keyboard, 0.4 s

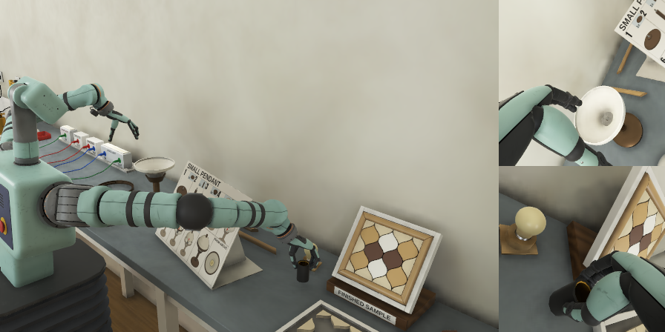R 162 767 1209, 0 100 -1, 100 0 7, 29, tips 13 20 104, 17 61 105, 3 62 105. L -487 528 1731, 0 100 0, -95 1 -33, 81, tips 13 11 103, 18 -89 104, 3 -90 105. Base. Camera 845, 0 35 94, 100 0 0

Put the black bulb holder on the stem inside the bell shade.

R> r92 w1 x13 thumb -2 -21 9 index 1 14 5 middle 0 8 4
